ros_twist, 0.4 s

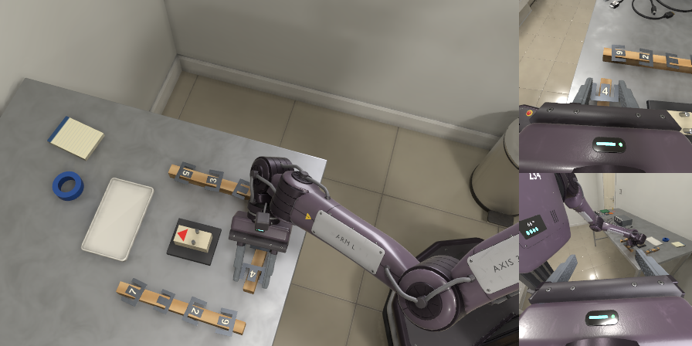R 341 -83 411, -27 94 -22, 96 29 5, 110. L 360 585 36, -51 60 -61, 76 65 0, 47. Camera 130 712 1043, 36 -24 -90, -58 -81 -1

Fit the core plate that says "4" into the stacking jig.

right_twist: {linear: {x: -0.001, y: 0.000, z: 0.000}, angular: {x: 0.00, y: 0.00, z: 0.00}}
right_gripper: {position: 0.110}
left_twist: {linear: {x: 0.022, y: 0.011, z: 0.102}, angular: {x: 0.00, y: 0.00, z: -0.53}}
left_gripper: {position: 0.037}
